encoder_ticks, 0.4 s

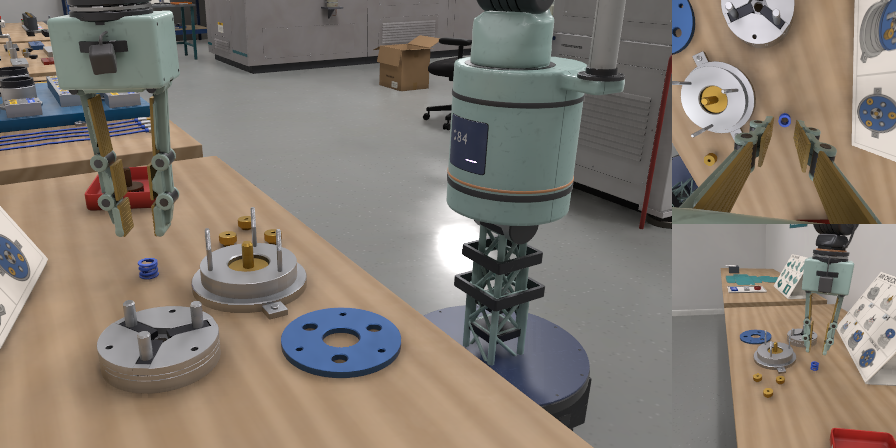R joints -20 56 71 1 54 -40, 932 337 936, -2 1 -100, 86 -51 -2, 36. Torso joints 163. Camera 1084 1135 1231, -44 -82 -37, -88 48 -1
1817,2684,2851,2057,2667,1598,36,163

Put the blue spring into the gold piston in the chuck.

1815,2697,2868,2049,2627,1605,36,163
